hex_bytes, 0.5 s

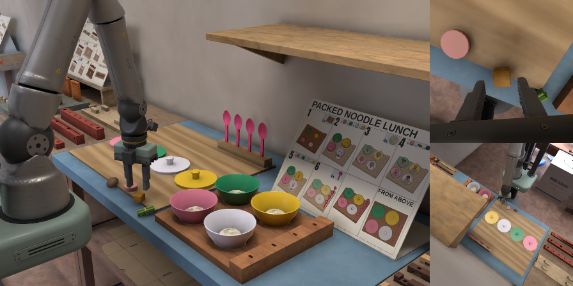R -225 588 1220, 0 100 0, 93 0 -38, 42. Base. Camera 650, -1 36 93, 100 2 0

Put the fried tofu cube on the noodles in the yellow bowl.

7F38049BB8008008009E9800800800
